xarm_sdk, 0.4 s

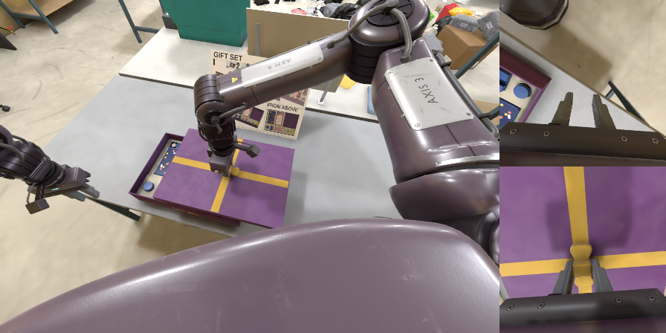R 426 -18 150, 0 0 -100, -88 47 0, 28. L 446 418 136, 0 0 -100, -2 100 0, 30. Base. Head -14 60. Camera 121 -14 686, 48 -12 -87, -24 -97 0
right.set_servo_cartesian([425.8, -18.3, 149.7, 180.0, -0.3, -118.1])
right.set_gripper_position(213)
left.set_servo_cartesian([446.2, 417.5, 136.0, -180.0, -0.1, -179.1])
left.set_gripper_position(234)
base.move(0.0, 0.0, 0.0)
head.move(-14.1, 60.0)

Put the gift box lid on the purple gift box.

right.set_servo_cartesian([458.5, 44.0, 150.9, 179.8, 0.1, -118.6])
right.set_gripper_position(160)
left.set_servo_cartesian([446.1, 417.6, 136.4, -180.0, -0.1, -179.1])
